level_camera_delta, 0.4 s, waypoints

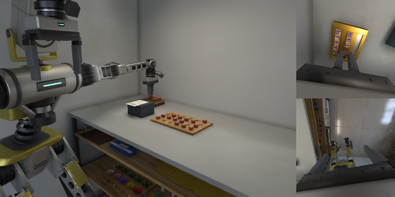R -215 60 490, 0 100 0, -45 0 -89, 110. L 17 323 1383, 0 100 0, -67 0 -74, 15. Base. Camera 396, 0 25 97, 100 0 0

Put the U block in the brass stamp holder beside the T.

R500500500 L502518499500501500485 B500500500
